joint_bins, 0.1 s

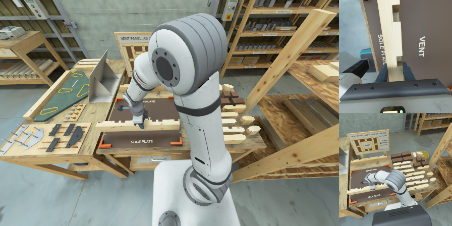R joints -44 19 122 -1 38 -46, 370 295 142, 1 0 -100, 100 -1 1, 37. Torso joints 543. Base. Head -2 52. Camera -1 147 718, 62 -2 -79, -4 -100 0

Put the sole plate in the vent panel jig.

124 129 134 128 121 132 61 128 128 128 128 128 128
